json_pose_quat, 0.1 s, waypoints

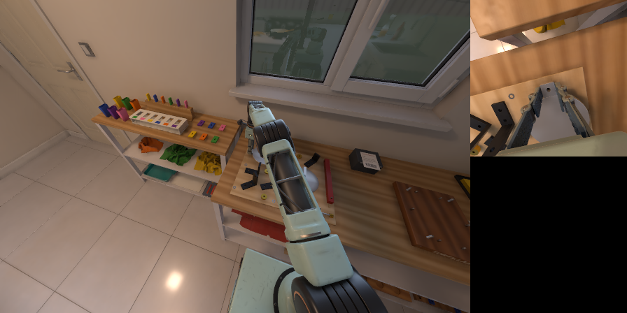R 655 294 43, 1 -1 -100, 100 3 1, 32. Base. Camera -6 161 730, 62 22 -75, 33 -94 0
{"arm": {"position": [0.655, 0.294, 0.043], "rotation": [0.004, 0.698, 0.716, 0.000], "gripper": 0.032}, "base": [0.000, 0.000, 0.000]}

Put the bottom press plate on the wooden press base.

{"arm": {"position": [0.655, 0.291, 0.066], "rotation": [-0.003, 0.701, 0.713, 0.001], "gripper": 0.000}}
